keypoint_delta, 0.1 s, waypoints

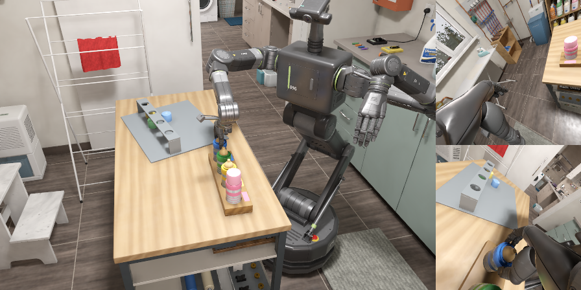R -7 828 1263, -2 100 -1, -15 1 99, 49, tips 15 15 124, 24 79 125, 5 79 125, -10 43 56, -22 42 51. L 460 633 1010, 0 100 0, 49 0 87, 96, tips 15 12 123, 21 -106 124, 4 -106 125, -13 -107 122, -28 -104 102. Base. Camera 950, -1 55 83, 100 2 0

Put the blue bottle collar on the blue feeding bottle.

R499504499460500527543500479t506551480i497472494m500473491r500500500l500500500 L500500500501500499500501500 B500500500
